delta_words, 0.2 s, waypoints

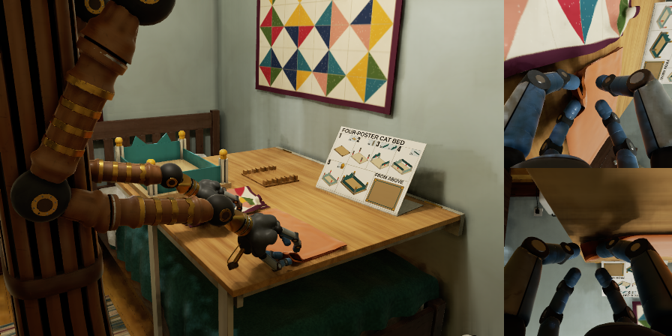R 110 596 1143, 67 62 41, 0 -56 83, 40, tips 0 -30 179, 30 0 179, 0 30 179, -30 0 179. L -66 595 1429, 67 61 42, -1 -56 83, 40, tips 0 30 179, 30 0 179, 0 -30 179, -30 0 179. Base. Camera 645, 0 29 96, 100 -2 0

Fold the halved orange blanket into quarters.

R left 5 up 4 near 4 open 8t500494500i505500500m500505500r494500500 L left 5 up 4 near 3 open 7t500505500i505500500m500495500r494500500 B500500500
